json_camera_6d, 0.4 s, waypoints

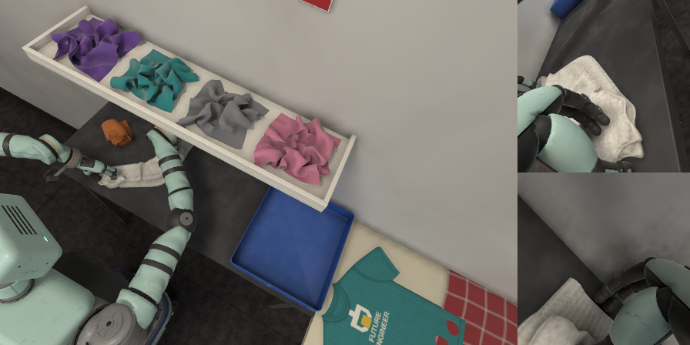R -303 -118 1102, -12 45 89, 46 -77 45, 47, tips 14 5 103, 18 64 105, 3 64 105. L -563 17 1002, -12 45 89, -99 4 -15, 42, tips 13 -15 104, 18 -70 104, 3 -69 104. Base. Camera 1776, 12 -45 -89
{"right": {"position": [-0.303, -0.118, 1.102], "rotation": [-0.882, -0.458, 0.113, 0.457, -0.769, 0.447], "gripper": 0.047, "thumb": [0.014, 0.005, 0.103], "index": [0.018, 0.064, 0.105], "middle": [0.003, 0.064, 0.105]}, "left": {"position": [-0.563, 0.017, 1.002], "rotation": [0.099, 0.893, -0.438, -0.988, 0.035, -0.151], "gripper": 0.042, "thumb": [0.013, -0.015, 0.104], "index": [0.018, -0.070, 0.104], "middle": [0.003, -0.069, 0.104]}, "base": [0.000, 0.000, 0.000]}

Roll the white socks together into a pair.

{"right": {"position": [-0.303, -0.120, 1.096], "rotation": [-0.882, -0.458, 0.112, 0.458, -0.776, 0.434], "gripper": 0.043, "thumb": [0.013, 0.010, 0.104], "index": [0.018, 0.064, 0.105], "middle": [0.003, 0.064, 0.105]}, "left": {"position": [-0.563, 0.014, 0.997], "rotation": [0.109, 0.890, -0.444, -0.988, 0.046, -0.150], "gripper": 0.038, "thumb": [0.013, -0.015, 0.104], "index": [0.018, -0.064, 0.105], "middle": [0.004, -0.066, 0.105]}, "base": [0.000, 0.000, 0.000]}
